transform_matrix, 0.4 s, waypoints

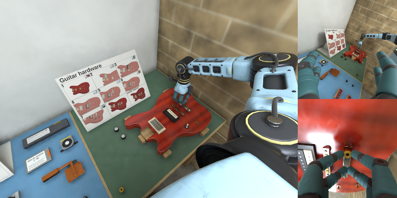R 397 -496 78, -12 -1 -99, 10 -99 0, 12, tips 18 -14 130, 19 14 130, -19 6 128, -19 -7 128. L 352 362 359, 36 -92 -14, -85 -38 37, 112, tips 19 66 131, 19 -66 131, -19 -66 131, -19 66 131. Base. Head -38 49. Camera 114 -48 664, 52 -40 -75, -61 -79 0
right matrix: 0.987 0.103 -0.123 0.397 0.103 -0.995 -0.012 -0.496 -0.124 0.000 -0.992 0.078; gripper: 0.012; thumb: 0.018 -0.014 0.130; index: 0.019 0.014 0.130; middle: -0.019 0.006 0.128; ring: -0.019 -0.007 0.128
left matrix: 0.396 -0.846 0.356 0.352 0.014 -0.382 -0.924 0.362 0.918 0.371 -0.140 0.359; gripper: 0.112; thumb: 0.019 0.066 0.131; index: 0.019 -0.066 0.131; middle: -0.019 -0.066 0.131; ring: -0.019 0.066 0.131
base: 0.000 0.000 0.000
head: -0.657 0.854

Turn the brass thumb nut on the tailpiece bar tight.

right matrix: 0.520 -0.852 -0.065 0.405 -0.845 -0.524 0.105 -0.480 -0.123 0.000 -0.992 0.078; gripper: 0.000; thumb: 0.018 -0.005 0.127; index: 0.019 0.003 0.126; middle: -0.019 0.002 0.126; ring: -0.019 -0.003 0.126
left matrix: 0.398 -0.846 0.355 0.352 0.013 -0.382 -0.924 0.362 0.917 0.372 -0.141 0.359
